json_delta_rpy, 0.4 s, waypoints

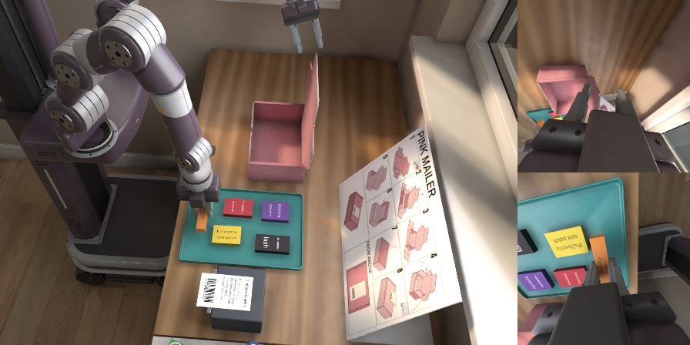R 340 -296 789, 4 -1 -100, -100 1 -4, 20. L 592 155 961, 34 -31 -89, 93 -2 36, 48. Base. Camera 472 -904 1766, 0 60 -80, 100 5 4

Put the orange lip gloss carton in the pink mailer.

{"right": {"position": {"x": 38.0, "y": 65.5, "z": 57.1}, "rotation": {"roll": 0.0, "pitch": -6.5, "yaw": -0.1}, "grip": 0.00}, "left": {"position": {"x": -0.6, "y": 0.7, "z": 0.2}}, "base": {"forward": 0.0, "left": 0.1, "turn_left": 0.0}}
